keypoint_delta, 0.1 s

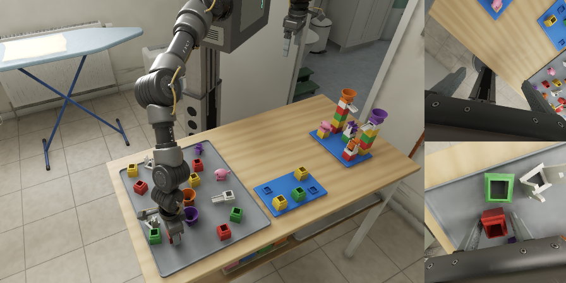R -126 925 544, 0 100 0, -41 0 91, 54. L 315 542 1139, 0 100 0, -53 0 -85, 110. Base. Camera 953, 0 68 74, 100 -1 0

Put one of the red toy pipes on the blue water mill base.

R500500500490500522510500476 L500500500 B500500500
